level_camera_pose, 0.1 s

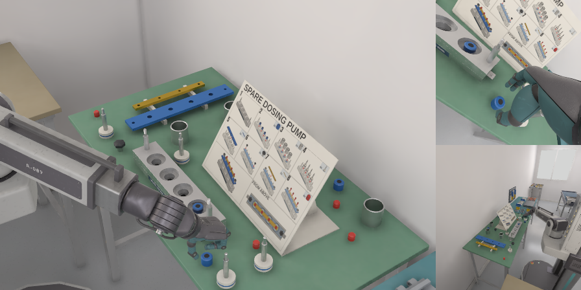R -37 1166 1038, 0 100 1, 82 0 57, 56, tips 15 12 122, 24 83 123, 6 83 123, -8 31 79, -18 32 70. Base. Camera 1220, -1 63 78, 100 1 0
R491792510500600501582500557056t500500500i500500500m500500500r500500500l500500500 B500500500

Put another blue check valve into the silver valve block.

R491793509500600500582500557052t500503500i500495500m500496500r500500499l501500500
